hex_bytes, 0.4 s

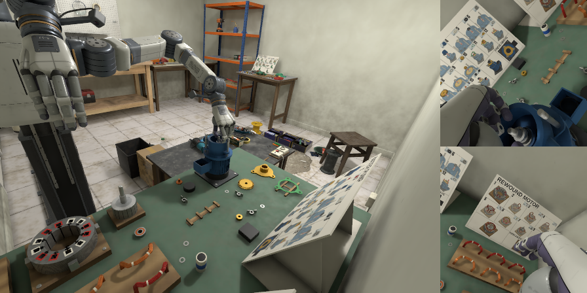R -281 150 389, 1 100 0, 59 0 -81, 96, tips 15 -12 123, 21 106 124, 4 106 125, -13 107 122, -28 104 102. L 19 368 730, 0 100 1, -41 -1 91, 18, tips 17 -24 107, 17 -70 108, 6 -43 72, -10 -41 63, -22 -40 56. Base. Camera 537, 3 48 88, 100 -6 0

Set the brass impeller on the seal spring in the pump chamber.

8008008008008008000008008008008008008008008008008008008008008008007FD801689800800800D4A80080080080080080080080280E8017FC8117FE7FF80E800800800
